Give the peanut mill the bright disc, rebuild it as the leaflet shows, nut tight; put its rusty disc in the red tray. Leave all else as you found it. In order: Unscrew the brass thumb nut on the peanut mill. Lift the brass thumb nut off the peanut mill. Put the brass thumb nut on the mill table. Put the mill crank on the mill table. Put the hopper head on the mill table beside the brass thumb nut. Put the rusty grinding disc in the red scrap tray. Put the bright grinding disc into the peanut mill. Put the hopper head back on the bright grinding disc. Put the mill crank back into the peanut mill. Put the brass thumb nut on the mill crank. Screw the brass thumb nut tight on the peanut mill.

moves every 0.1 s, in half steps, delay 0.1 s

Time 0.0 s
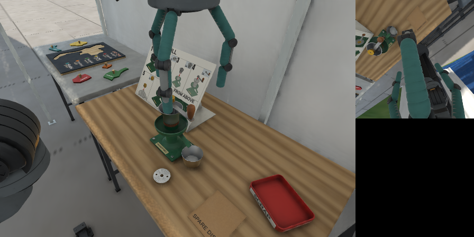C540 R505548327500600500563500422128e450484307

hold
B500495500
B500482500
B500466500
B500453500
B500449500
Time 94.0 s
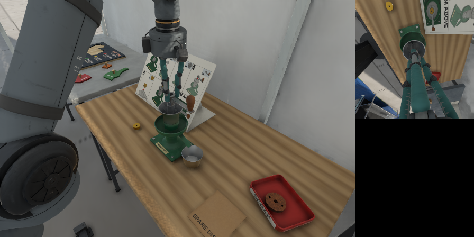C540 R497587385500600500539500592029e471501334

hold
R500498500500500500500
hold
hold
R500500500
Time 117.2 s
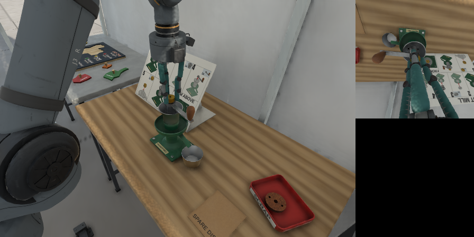C540 R496589385500600500401500517029e470498336

R501500498500478500500e505506495
R500500500500424500500
R500500500500394500500
R499502502500382500500
R499500502500380500500
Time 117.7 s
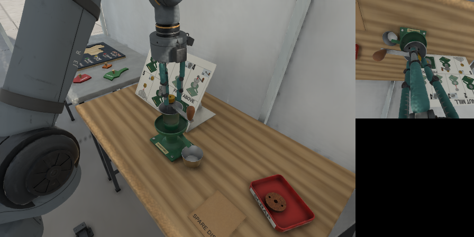C540 R497589385500600500401500489038e471498335

R500500500500380500500
R500500500500382500500
R498500501500380500500
R498500501500382500500
R500500500500380500500
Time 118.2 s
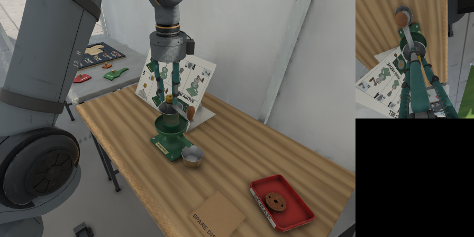C540 R496589385500600500465500406038e471499335

R500500500500380500500
R500500500499380498500
R498500501499380498500e501508496
R498500499500382500500
R501500498500382500500
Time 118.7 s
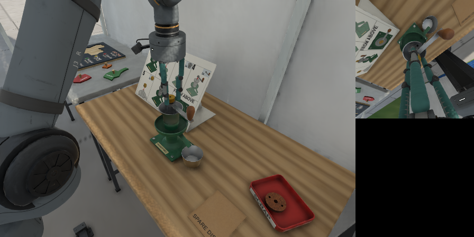C540 R496589386501600500569500428038e471499335

R502500499500382500500
R500500500500380500500
R498500501500380500500
R500500500500380500500
R500500500499380498500
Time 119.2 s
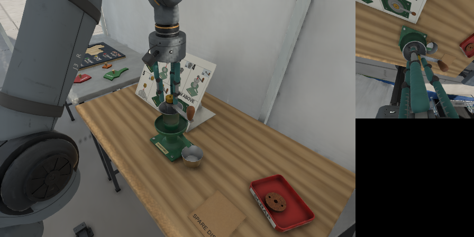C540 R496589385500600501595500530038e471499334

R500500500499382498500
R499500498498380499500
R501500498498382501500
R502500499500386500500
R502500499500398500500
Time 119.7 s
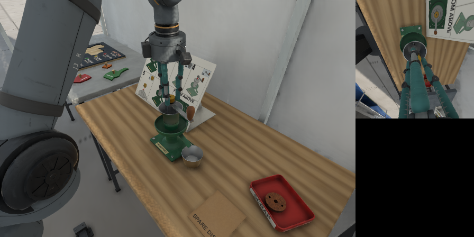C540 R496589385500600500515500599038e471500335

R500500500500436500500
R500500500500476500500
hold
R500500500
R500500500500506500487
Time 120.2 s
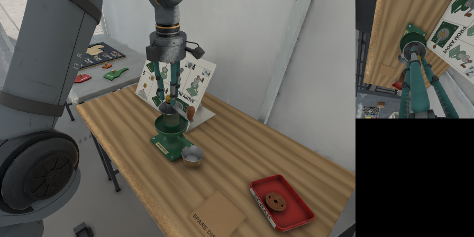C540 R496589385500600500466500594038e471500335

R500500500500524500500
R500500500500546500500e503508497
R498500501500578500500
R498500501500606500500
R498500501500616500500
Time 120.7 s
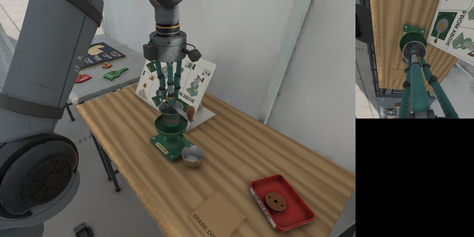C540 R496589385500600500500500600030e471500334

R498500501500618500495
R498500501501618502500
R498500501501620502500
R498500501501620502500
R499500502501618502500
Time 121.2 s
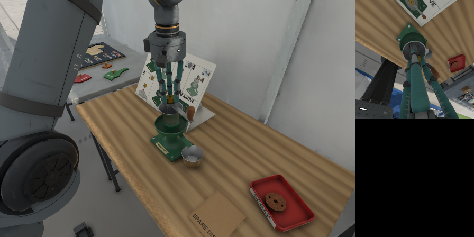C540 R496589385500600500583500555029e471500335

R499500502500618500500
R501500502500618500500
R501500502501616502500e503504497
R501500502502618499500
R501500502502618499500
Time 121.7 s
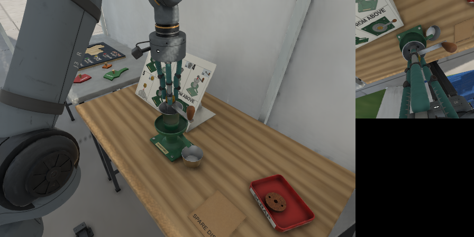C540 R496589385500600499581500442029e471500335

R501500502500620500500
R502500501500618500500
R502500501502620499500
R502500499502620499500
R502500499500618500500
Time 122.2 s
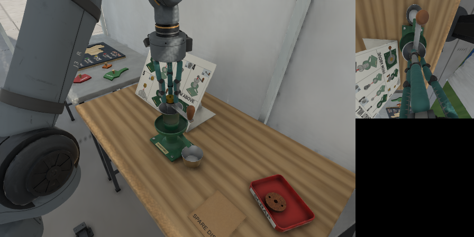C540 R496589385500600500484500401029e471499336

R502500499500618500500e501502498
R502500499500618500500
R502500499500618500500
R502502499500614500500
R501500498500588500500
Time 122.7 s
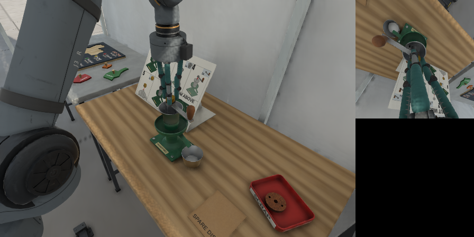C540 R496589385500600500405500469029e471499336

R501500498500552500510
R500500500500504500509
R500500500500462500500
R500500500500422500500
R500500500500394500500
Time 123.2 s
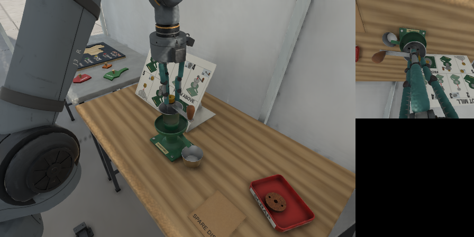C540 R496589385500600500400500504029e471498336

R500502500500384500500
R500500500500382500500
R500500500500380500500
R498500501500382500500e503508495
R498500501500382500500
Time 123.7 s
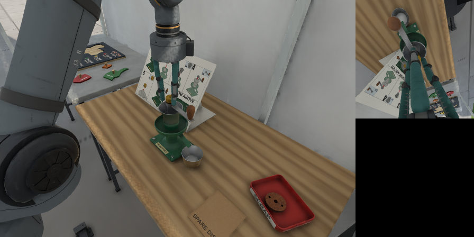C540 R497589385500600500451500413038e471499336

R500500500500384500500
R499500502500384500500
R498500501500382500500
R500500500500382500500
R499500498500382500500
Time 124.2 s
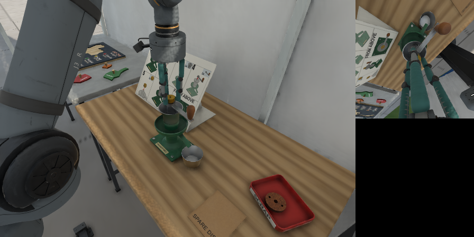C540 R496589386500600500556500417038e471499335

R500500500500382500500
R498500501500382500500
R500500500500384500500
R499500498500382500500
R499500498500382500500
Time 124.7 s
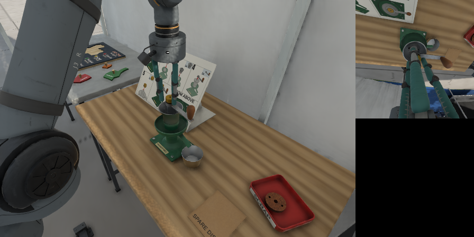C540 R496589385500600500599500513038e471499335

R500500500499382498500
R502500499499382498500e502506499
R500500500500382500500
R501500498500382500500
R500500500499388498500
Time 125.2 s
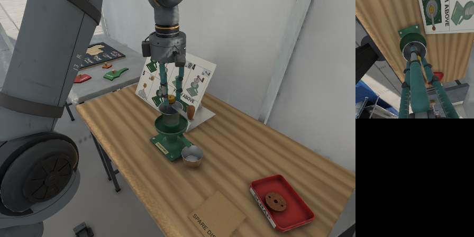C540 R496589385500600500533500594038e471500334

R501500502499414498500
R500500500500450500474
R502500499500496500500
R502500499500538500500
R498500501498578501500
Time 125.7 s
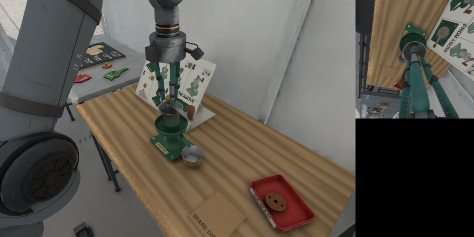C540 R496589385500600500473500596031e471500334

R498500499498604501500
R498500499500616500500e501504498
R498500499500616500500
R498500499501616502500
R498500501501616502500
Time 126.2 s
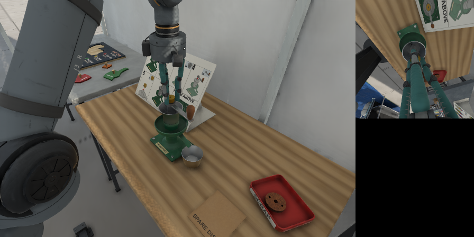C540 R497589385500600500559500580029e471500335

R496500501501616502500
R496500501501616502500
R499500502502618501500
R499500502502616501500
R499500502502614501500
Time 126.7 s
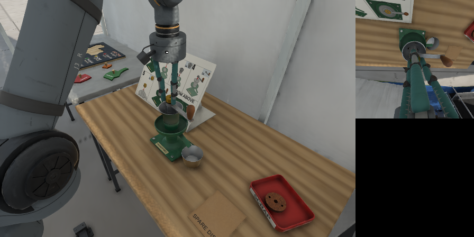C540 R496589385500600499599500485029e471500335

R499500502502616499500
R499500504502618499500e501506498
R501500504502616499500
R501500504502616499500
R501500504502616499500
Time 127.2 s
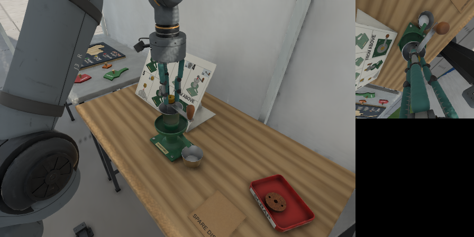C540 R496589385500600499534499406029e471500335

R502500501502616499500
R502500501502616499500
R502500501502616499500
R502500501500612500500
R502500501500602500500
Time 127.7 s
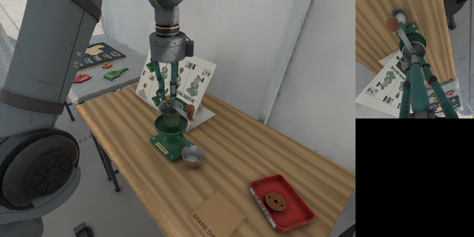C540 R496589385500600500432500426029e471499335

R502500499500590500500
R502500499499574498500
R501500498500562500500
R500500500500538500500
R501500502500522500500
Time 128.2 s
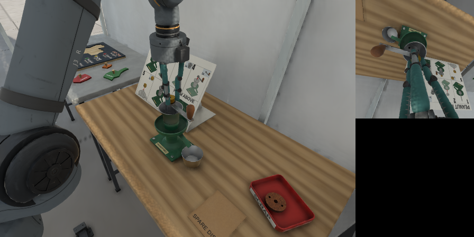C540 R497590385500600500401500486029e470498336

hold
hold
R502500501500502500522
hold
hold
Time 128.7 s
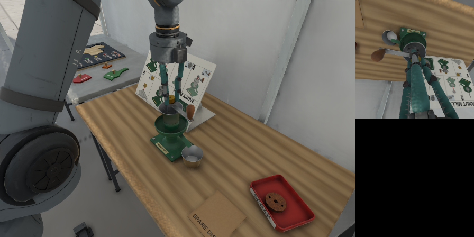C540 R496590385500600500400500495029e471498336

hold
hold
hold
R500494500500500500513
R500484500
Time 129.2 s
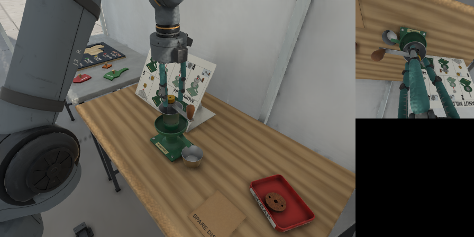C540 R497590385500600500400500495051e471498336

R500464500500500500538
R500446500
R498432501500500500540
R500422500500500500540
R500426500500500500540
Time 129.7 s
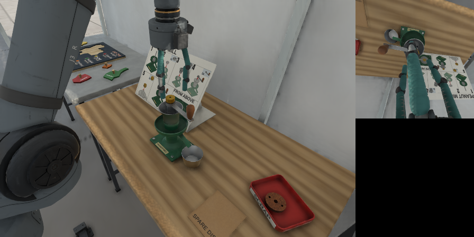C540 R497580385500600500400500495077e469496334

R500438500498500501537
R500460500
R498482501
hold
hold
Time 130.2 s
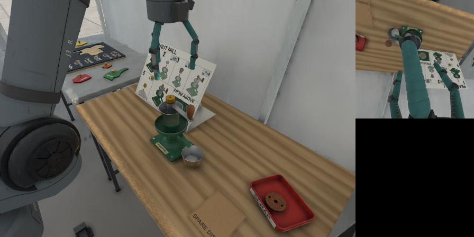C540 R496564385500600500400500495126e467494334

hold
hold
hold
hold
hold
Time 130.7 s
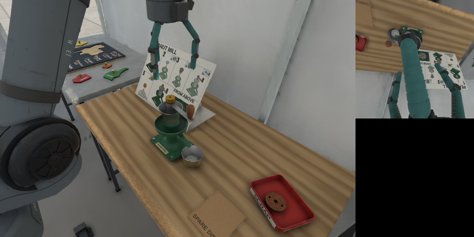C540 R496565385500600500400500495128e467494335

hold
hold
hold
hold
hold
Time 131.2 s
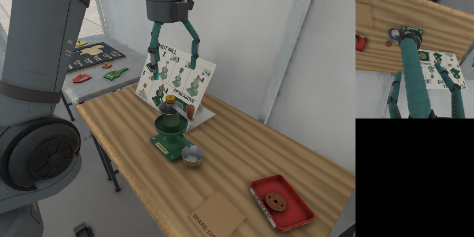C540 R496565385500600500400500495128e467494335

done
